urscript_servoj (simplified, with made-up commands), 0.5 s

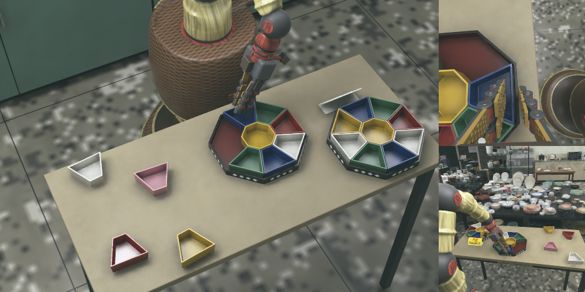R joints 6 -12 35 110 -31 49 113, 439 -153 848, -1 -39 -92, -99 13 -5, 22. Torso joints 17. Camera 1572 -972 2439, -51 34 -79, 56 83 -1
servoj([0.1078, -0.2050, 0.6062, 1.9218, -0.5450, 0.8570, 1.9711])
rq_move(213)
set_torso([0.017])

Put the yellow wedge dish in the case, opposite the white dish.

servoj([0.1715, -0.1789, 0.5302, 1.8494, -0.5142, 0.8737, 1.6642])
